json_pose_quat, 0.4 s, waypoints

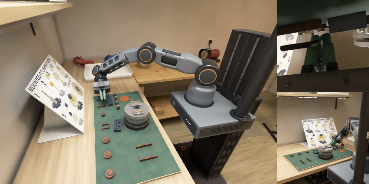R 584 -138 49, -4 85 -53, -100 -5 1, 5. Base. Camera 551 580 526, -20 -83 -52, -97 22 2
{"arm": {"position": [0.584, -0.138, 0.049], "rotation": [0.331, -0.631, 0.606, 0.353], "gripper": 0.005}, "base": [0.000, 0.000, 0.000]}

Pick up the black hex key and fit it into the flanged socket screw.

{"arm": {"position": [0.547, -0.088, 0.100], "rotation": [0.186, -0.732, 0.615, 0.227], "gripper": 0.000}}
